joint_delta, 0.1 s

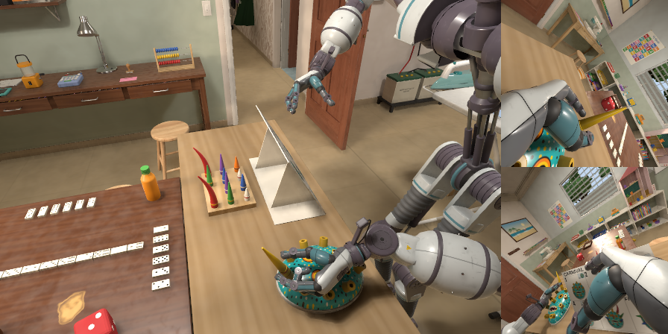R joints 52 108 -78 136 -147 -21 -76, 382 -283 1077, -1 91 -42, 100 2 1, 119, tips 21 -14 152, 30 130 154, 6 130 154. L joints 5 32 -22 118 -34 -43 163, 619 217 868, 84 -51 -16, -45 -84 31, 22, tips 21 -29 153, 22 -88 155, 9 -54 90. Torso joints 525. Base. Camera 763 661 1541, -12 -79 -60, -98 18 -4

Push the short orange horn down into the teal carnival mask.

R500501499500500499499500t500500500i500500500m500500500 L487497520518518501475501t500500500i500500500m500500502 B500500500
